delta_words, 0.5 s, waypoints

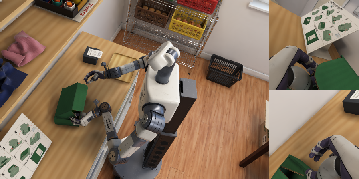R -128 1365 1077, -72 49 -49, -38 30 87, 24, tips 15 27 124, 24 67 125, 7 66 125, -10 40 66, -21 39 60. L -190 1413 803, -91 33 26, 25 -7 97, 0, tips 16 -38 124, 24 -52 126, 6 -54 125, -10 -43 56, -22 -42 51. Base. Camera 2366, 12 79 60, 99 -15 0

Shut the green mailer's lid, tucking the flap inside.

R left 4 up 10 near 6 tipaway 10 ccw 9 tipleft 1 open 21t500489500i500511500m499511500r500500500l500500500 L away 1 tipaway 0t501493498i498508497m500502499r500501500l500500500 B500500500
